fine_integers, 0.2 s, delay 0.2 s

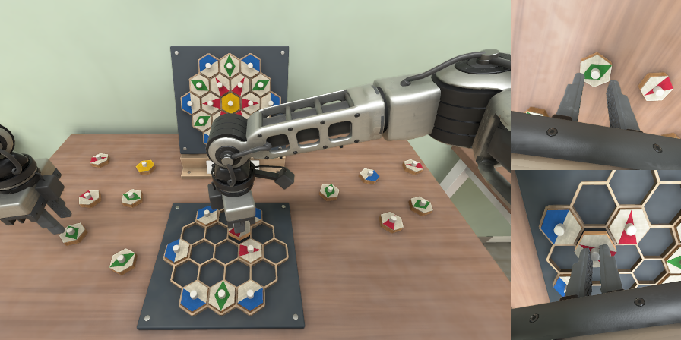R 396 0 61, 0 0 -100, -99 -13 0, 11. L 438 362 60, 1 0 -100, 100 9 1, 29. Base. Camera 121 -8 483, 71 -7 -70, -9 -100 0
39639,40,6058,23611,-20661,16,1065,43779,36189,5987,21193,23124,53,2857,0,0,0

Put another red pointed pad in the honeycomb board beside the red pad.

39735,137,5220,23526,-20761,15,0,43879,36169,4484,21209,23117,57,2856,-14,2,4
